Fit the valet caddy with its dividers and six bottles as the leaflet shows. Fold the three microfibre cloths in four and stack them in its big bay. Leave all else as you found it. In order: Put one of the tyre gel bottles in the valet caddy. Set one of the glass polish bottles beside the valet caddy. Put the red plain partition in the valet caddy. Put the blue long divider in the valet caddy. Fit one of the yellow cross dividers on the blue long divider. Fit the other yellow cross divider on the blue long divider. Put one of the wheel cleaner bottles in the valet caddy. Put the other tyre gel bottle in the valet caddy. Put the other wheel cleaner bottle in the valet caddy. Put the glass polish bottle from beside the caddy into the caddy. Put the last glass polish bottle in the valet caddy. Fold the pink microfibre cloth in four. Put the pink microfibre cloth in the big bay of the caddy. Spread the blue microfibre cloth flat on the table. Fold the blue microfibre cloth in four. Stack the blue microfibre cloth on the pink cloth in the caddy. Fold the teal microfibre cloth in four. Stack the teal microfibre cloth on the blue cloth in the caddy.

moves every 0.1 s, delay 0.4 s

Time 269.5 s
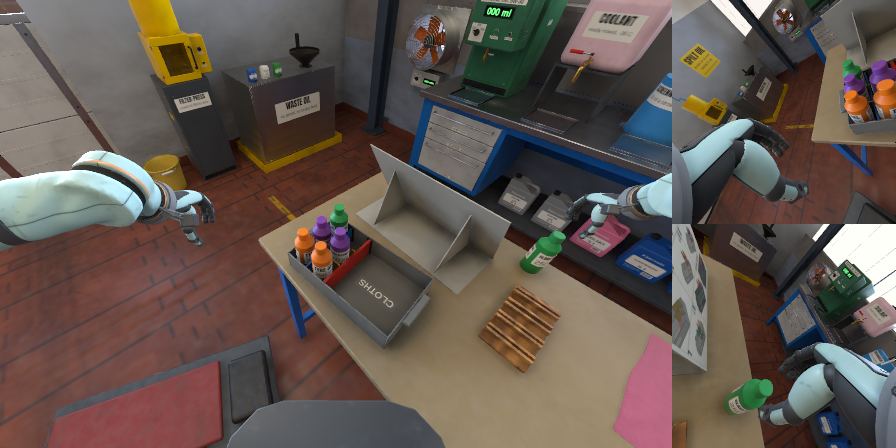C546 R639611356499600499520501598046t513510605i518569605m503569605e628554261 L431593335500600500500500400046t512490604i517431605m503432606e368548270 E500545

hold
hold
R498498499500501500500
hold
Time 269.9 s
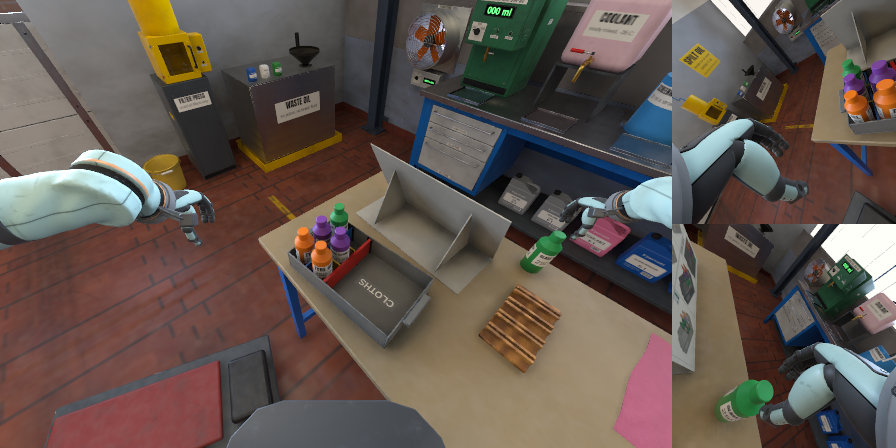C546 R642618361500600500522500598046t513510605i518569605m503569605e625560267 L431593335500600500500500400046t512490604i517431605m503432606e368547270 E500545

hold
hold
hold
R499498499
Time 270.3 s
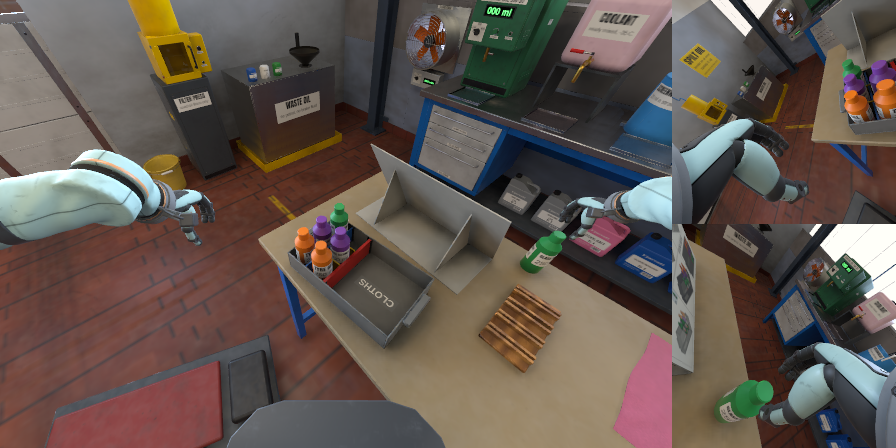C546 R642618361499600500523500597046t513510605i518569605m503569605e625560267 L431593335500600500500500400046t512490604i517431605m503432606e368548270 E500545

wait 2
R499501499
R499504500
R499508500
R499510500
R500511500
R500511500500499499500
R500511500
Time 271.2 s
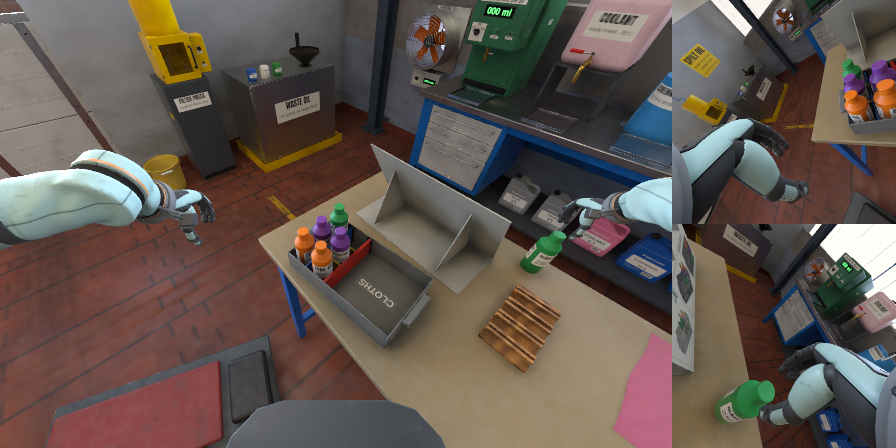C546 R642619361500600500523500597046t513510605i518569605m503569605e625561267 L431593335500600500500500400046t512490604i517431605m503432606e368548270 E500545

R500510500
R499507500
R499504499
hold
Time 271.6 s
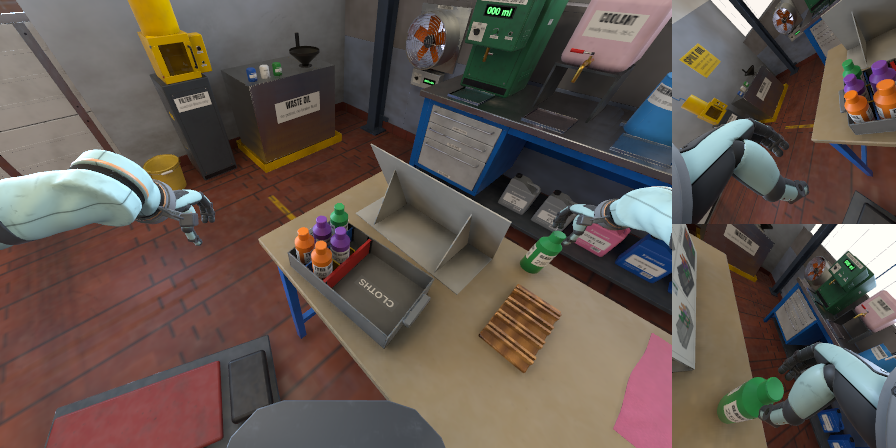C546 R642625362500600500522500597046t513510605i518569605m503569605e624564268 L431593335500600500500500400046t512490604i517431605m503432606e368548270 E500545

hold
hold
Rt500506500i500494500m500494500
Rt500511500i500489500m500489500
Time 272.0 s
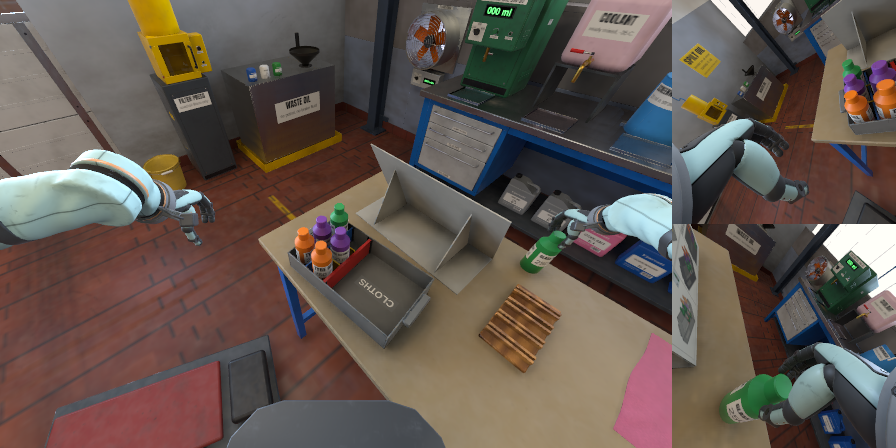C546 R642629362500600500522500598046t513510605i518569605m503569605e623567269 L431593335500600500500500400046t512490604i517431605m503432606e368548270 E500545

Rt500512500i500488500m500488500
Rt500504499i500497499m500499499
Rt501515496i500491497m500496498
Rt502525491i499484494m500493497
Rt503527490i499482494m500491497
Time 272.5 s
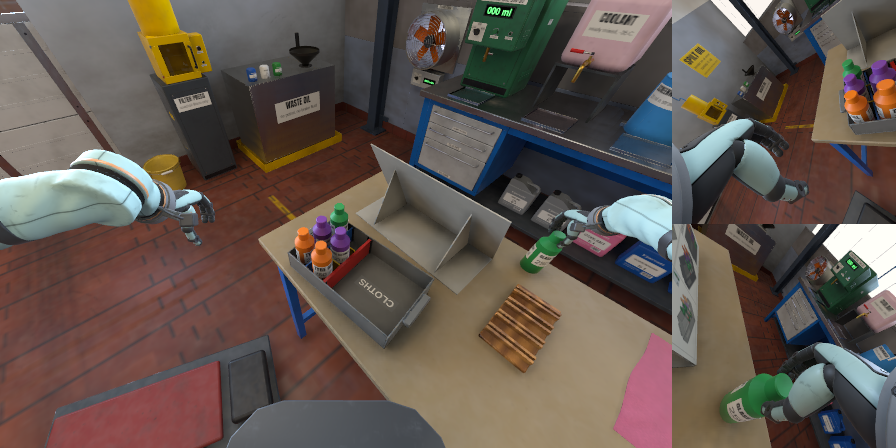C546 R642629362500600500522500598029t513518605i518560606m503559605e623567269 L431593335500600500500500400046t512490604i517431605m503432606e368548270 E500545

Rt502522492i499483495m500493498
Rt503524491i499482494m501491498
Rt503525491i499481494
Rt503525490
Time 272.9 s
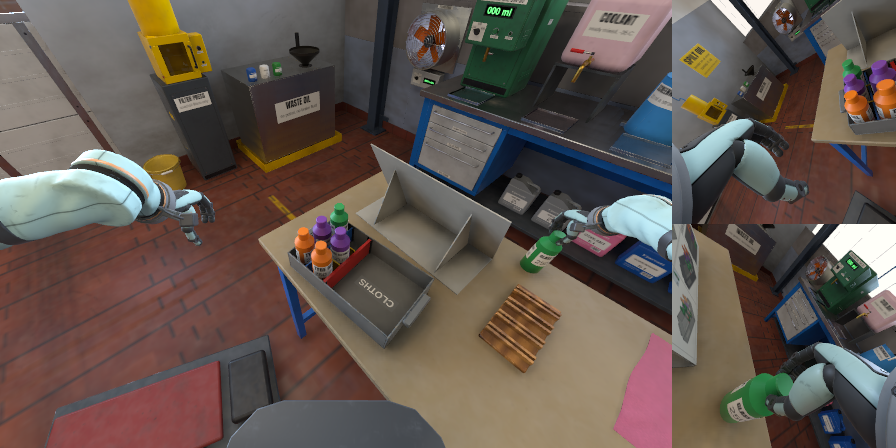C546 R642629362500600500522500598022t513523603i518558604m503558604e623567269 L431593335500600500500500400046t512490604i517431605m503432606e368548270 E500545

Rt503524491i500482495
Rt502522492i500484495m500493497
R500498499t502520493i499486496m500494498
Rt501518494i498487496
Rt501517495i499488496m501495498
Rt501516496i499489497
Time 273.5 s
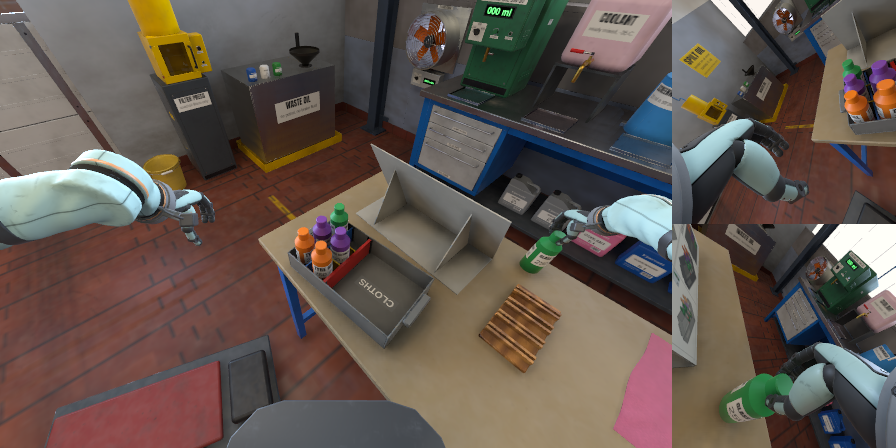C546 R642629362500600500522500598022t513523604i518557605m503557605e623567269 L431593335500600500500500400046t512490604i517431605m503432606e368548270 E500545

Rt501515496m501496499
Rt502524491i499484495m500493498
Rt503531486i499479492m500490496
Rt504533485i499478491m500489496
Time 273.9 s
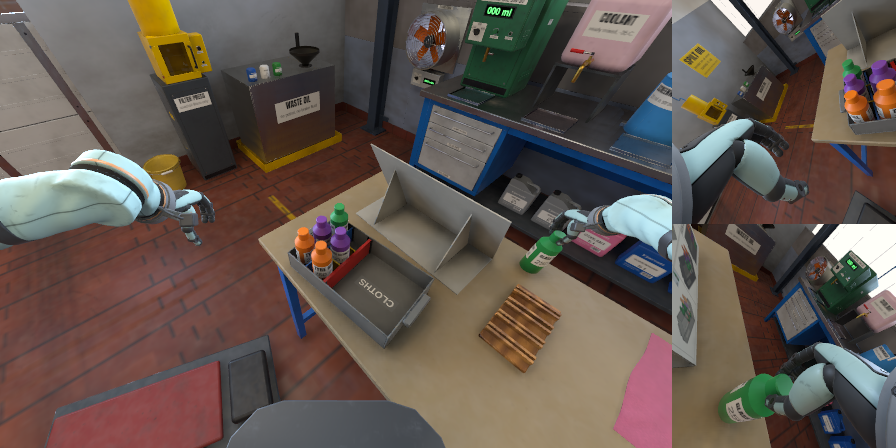C546 R643629362500600500522500598022t513522604i518557605m503557605e623567270 L431593335500600500500500400046t512490604i517431605m503432606e368548270 E500545

Rt504535484i499475490m501487495
hold
Rt504534484
Rt504533485i500477491
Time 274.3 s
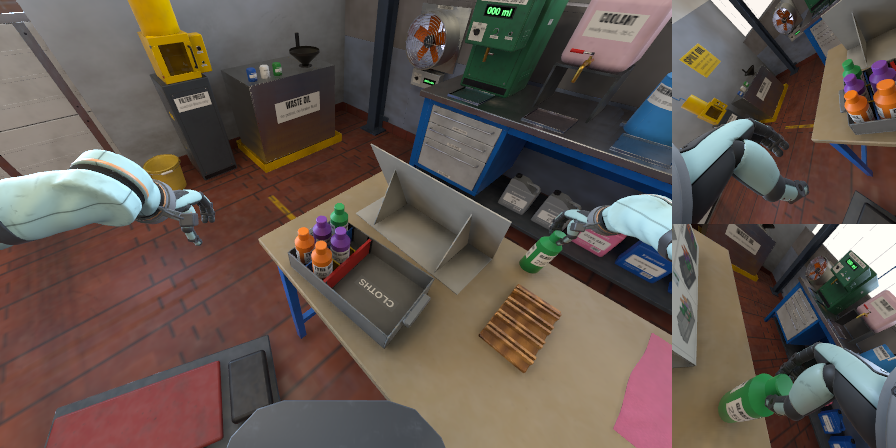C546 R642629362500600500522500598022t513523604i518557605m503557605e623567270 L431593335500600500500500400046t512490604i517431605m503432606e369548270 E500545

Rt503531487i500478492m501489496
Rt503529488i500480493m501490496
R499494499t502527489i501481493
R500486499t502526490i501481494m501491497
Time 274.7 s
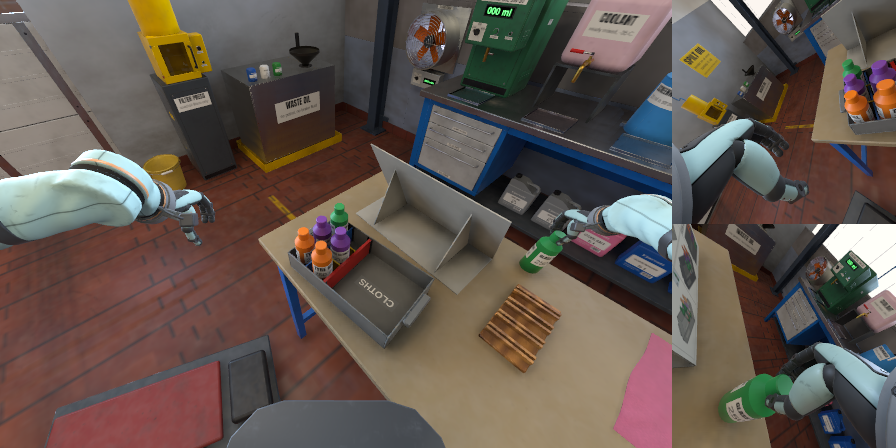C546 R643629362500600500522500598021t513523604i517557605m503556605e623567270 L431593335500600500500500400046t512490604i517431605m503432606e369548270 E500545

R499476499501500500500i500482494
R497468497t502525491i498483494
R494464492500499500500t503524492i498484495
R489466486500498500500t503523492
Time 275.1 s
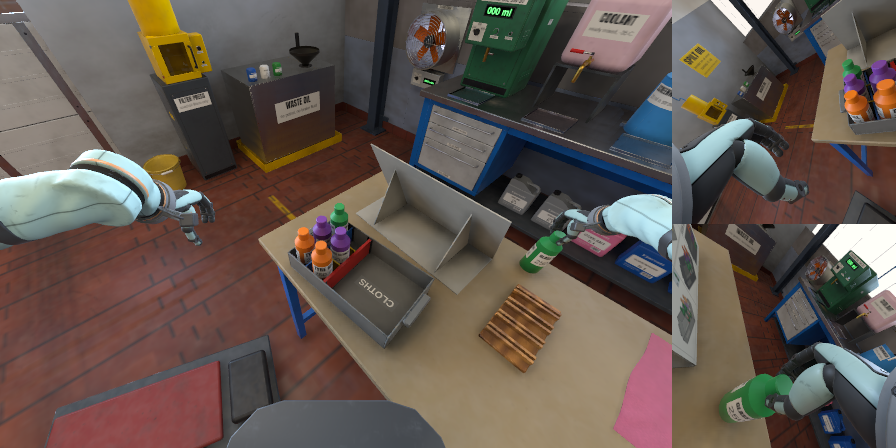C546 R642628362500600500522500598022t513522604i518557605m503556605e623566269 L431593335500600500500500400046t512490604i517431605m503432606e368548270 E500545

R485471480500497500500t503522492i499485495m500492497
R482476476500497500500t503522493
R479480474500497501500i498486495
R478482473500496501500t503523492i498485495
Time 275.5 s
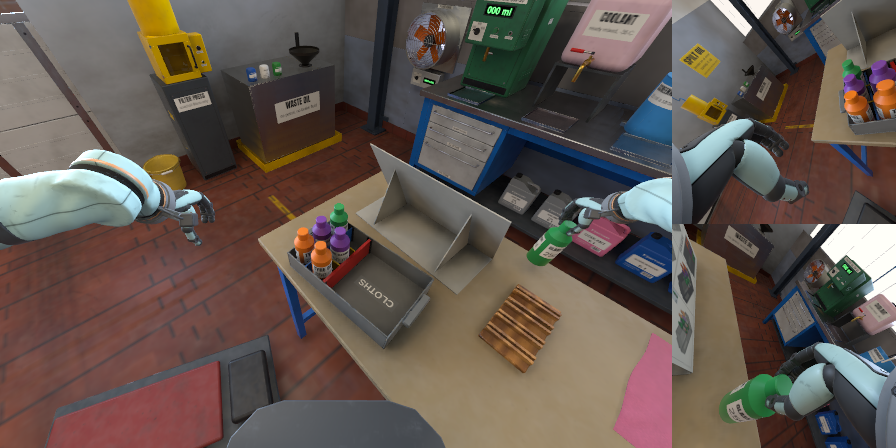C547 R641617361500600500522499598022t512522604i518556605m504557605e626560266 L431593335500600500500500400046t512490604i517431605m503432606e368547270 E500545

R478482473500495501500
R477482473499495501500
R476484473499495500500t503525491i500484495m501491497
R475486474500494500500t503526490i500483494
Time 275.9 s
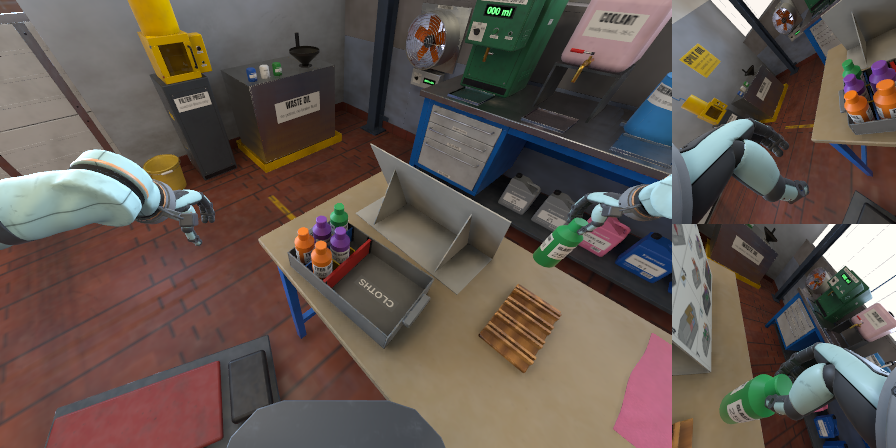C546 R634607351501600501517499598022t512522604i518556605m503556605e629549255 L431593335500600500500500400046t512490604i517431605m503432606e368548270 E500545

R474487475500493501500i499483494
R473488475499492501500
R472490475499492501500t503524491i498484494m500491496
R472491475500492501500
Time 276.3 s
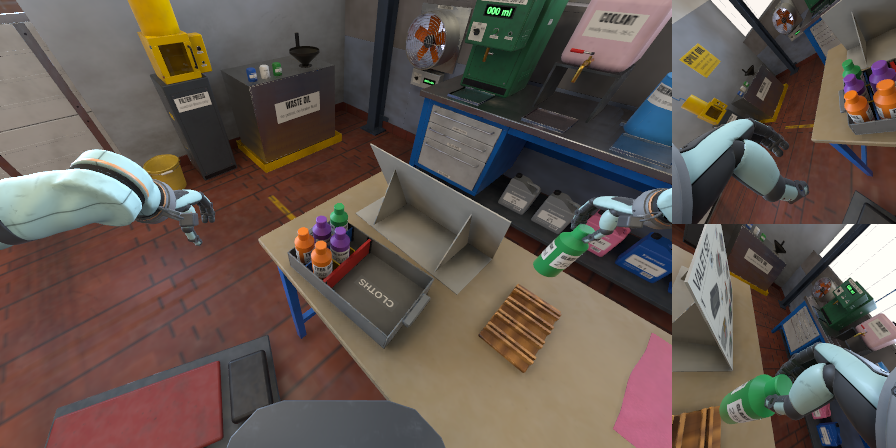C546 R625600340501600501510499599022t513522604i518556605m503556605e629535246 L431593335500600500500500400046t512490604i517431605m503432606e368548270 E500545

R471492476500491500500
R470492477500491500500
R469493480500490501500t502526490i499483494
R467494484500490501500t502527490i499482494
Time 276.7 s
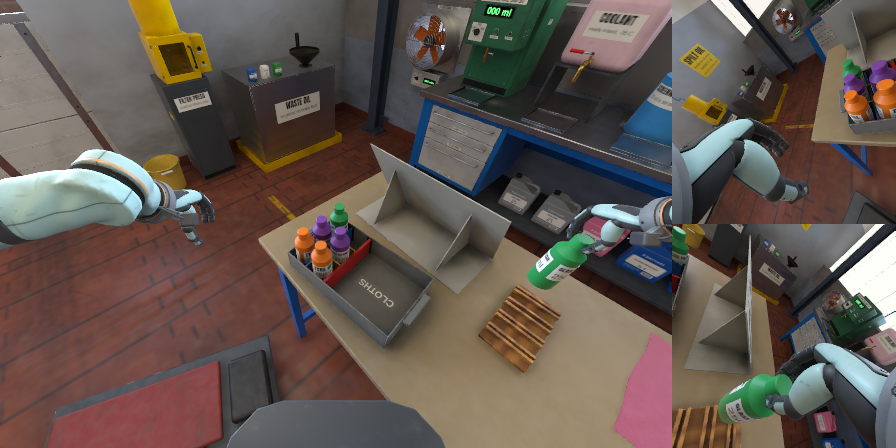C546 R613596329500600501499499600022t513522604i518556605m503556605e625523239 L431593336500600500500500400046t512490604i517431605m503432606e368548271 E500545

R465496488500490500500
R463497493499489500500
R463497498499489501500t502526490
R463498503500489501500
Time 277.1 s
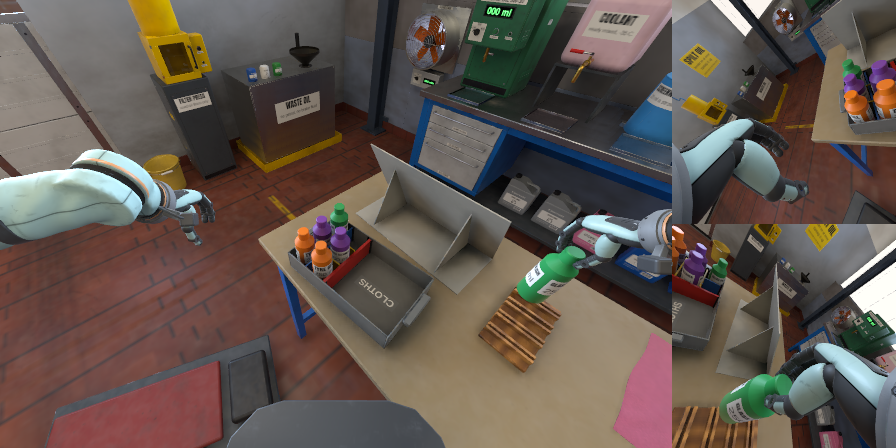C546 R600593320500600501485499599022t513522604i517556605m503556605e621514234 L431593336500600500500500400046t512490604i517431605m503432606e369548271 E500545

R463499506500490501500t502525491i500483495
R465500509500491500500
R466500511501492500500e513548531
R466500514501493501500t502523492i499484495m501492497e507547535
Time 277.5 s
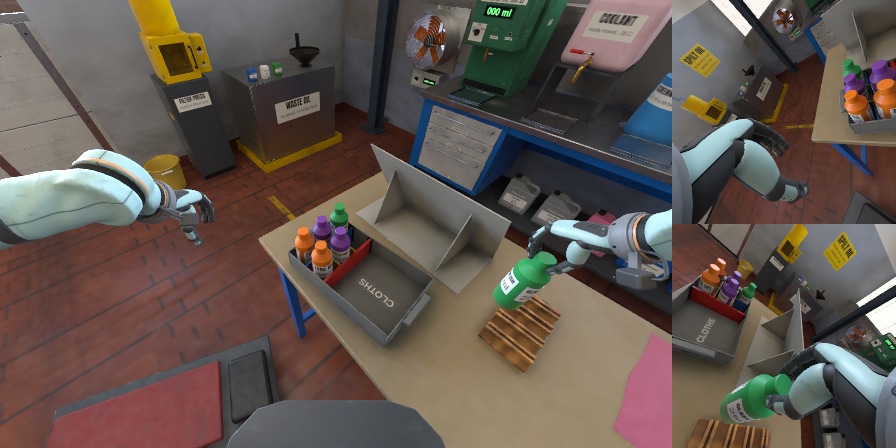C546 R585592317501600500470500595022t513522604i517557605m503556605e622516236 L431593336500600500500500400046t512490604i517431605m503432606e369548271 E500545

R467500516501495501500t501522492i499485495e499545540
R469501518500497500500t501521493i499486495e493538542
R471501521m501493497
R472502523t502520493i498487495
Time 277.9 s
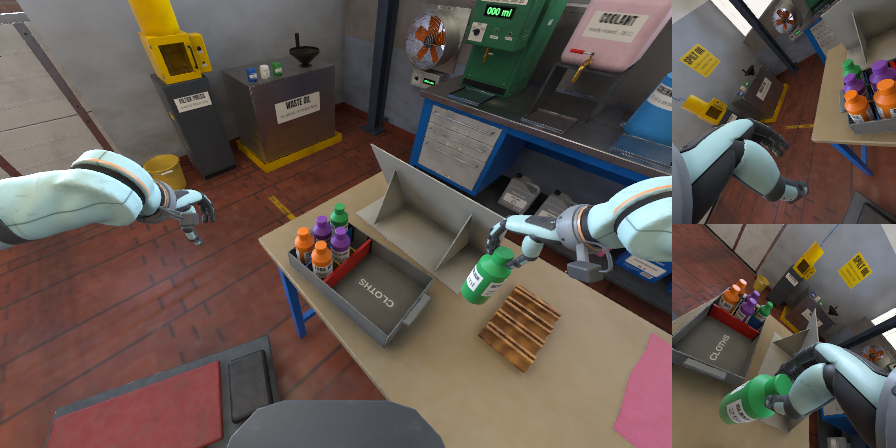C546 R569594321500600500456500590022t513522604i519556606m503556605e629535247 L431593336500600500500500400046t512490604i517431605m503432606e368548271 E500545

R474500524
R475502523501501501500t503522493i498486496m500492497
R475503523t503526490i499483494m500490496
R475503524501501500500t504528489i499482493
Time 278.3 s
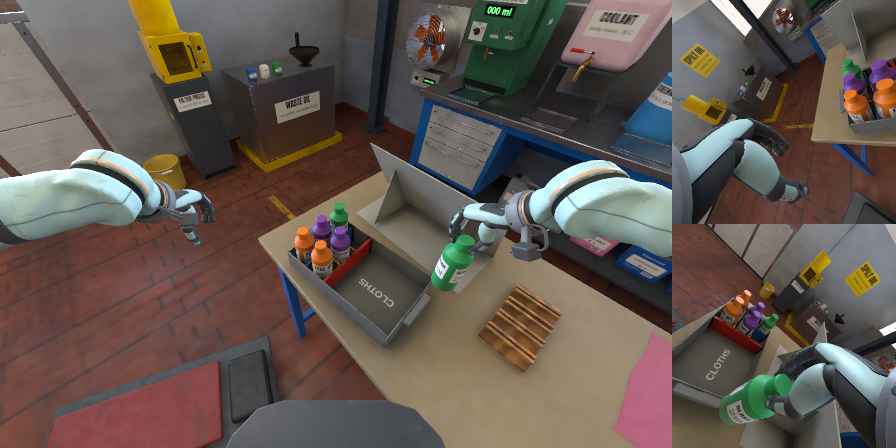C547 R554594331500600500452500588022t512522604i519556605m504556605e625554270 L431592335500600500500500400046t512490604i517431605m503432606e369547270 E500545

R475502524501502500500
R475502524
R475503525
R476503524501501500500
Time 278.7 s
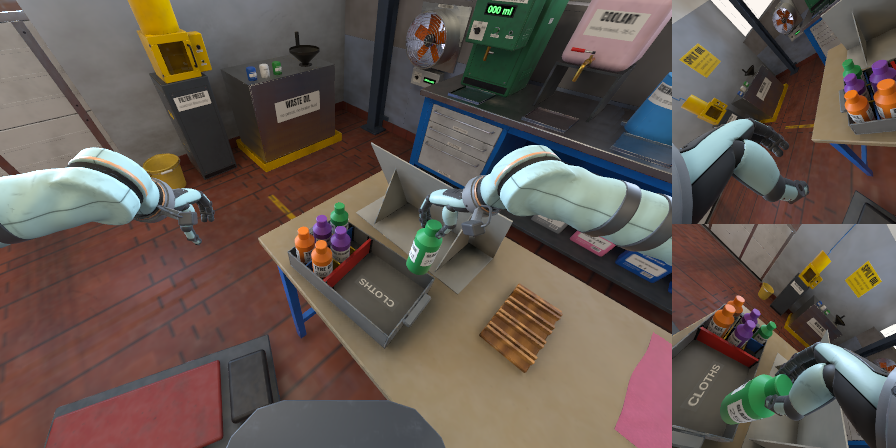C547 R544596340499600500452500588022t512522604i518556605m503556605e618560281 L431592335500600500500500400046t512490604i517431605m503432606e369547270 E500545

R476503524
R476504524
R476505524
R476506524
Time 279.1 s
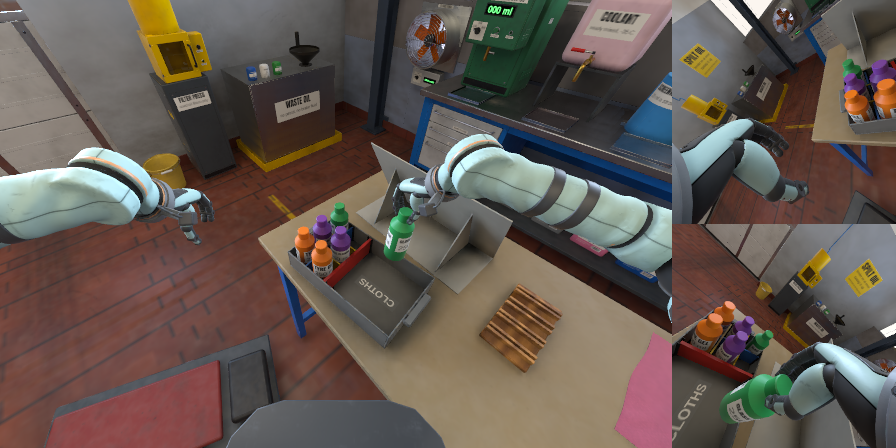C547 R532598352500600500454500589022t513522604i518556605m503556605e606565293 L431592335500600500500500400046t512490604i517431605m503432606e369547270 E500545

R478505522
R481504520
R485503516
R489502512t503527490i499482494
